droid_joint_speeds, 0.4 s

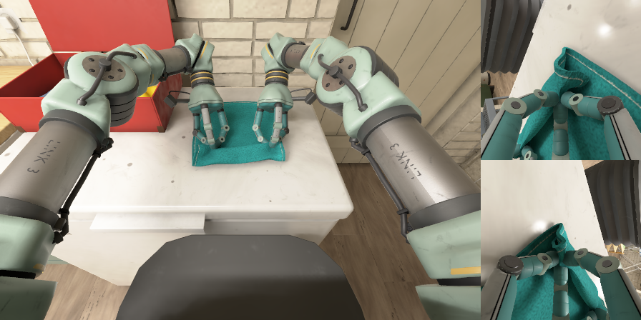R joints 101 -3 -146 31 -85 163 5, 495 -80 28, -75 8 -66, -34 80 49, 4, tips 0 -10 144, 9 5 144, -8 5 142. L joints 98 5 -120 39 -93 153 33, 491 72 27, -73 -16 -66, 23 85 -47, 1, tips 0 9 143, 8 -7 145, -5 -3 142. Torso joints 217. Base. Head 0 48. Camera 106 0 401, 66 0 -75, 0 -100 0

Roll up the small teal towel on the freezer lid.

[0.00, 0.00, 0.00, 0.00, 0.00, 0.00, 0.00, 1.00, 0.000, -0.064, 0.033, 0.068, 0.040, 0.049, -0.069, 0.039, 0.048, 0.00, 0.00, 0.00, 0.00, 0.00, 0.00, 0.00, 1.00, 0.000, 0.065, 0.035, 0.075, -0.045, 0.055, -0.070, -0.041, 0.052, 0.000, 0.000, 0.000, 0.000, 0.00, 0.00]
